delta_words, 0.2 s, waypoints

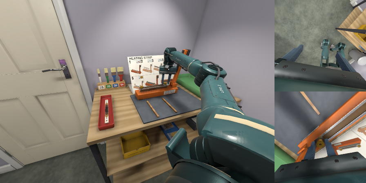R 213 281 637, 0 100 0, -99 0 16, 31. L -394 164 -70, 0 100 0, 74 0 67, 110. Base. Head -42 29. Camera 384, 0 49 87, 100 0 0

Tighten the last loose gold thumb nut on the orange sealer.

R up 2 ccw 29 L right 0 B500500500
